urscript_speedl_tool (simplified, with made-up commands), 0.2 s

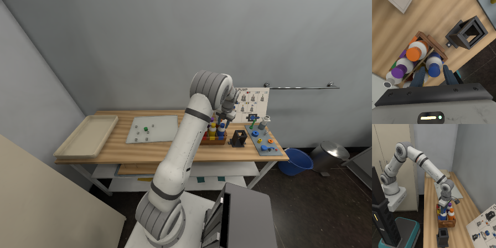R 247 575 608, 0 100 0, 75 0 -66, 46. Base. Head -72 43. Camera 750, 0 68 73, 100 0 0

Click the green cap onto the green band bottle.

speedl(in_tool([-0.025, -0.037, -0.093, -0.03, -0.03, -0.04]), a=5)
rq_move(149)
set_base([0.000, 0.000, 0.00])
set_head([0.00, 0.00])
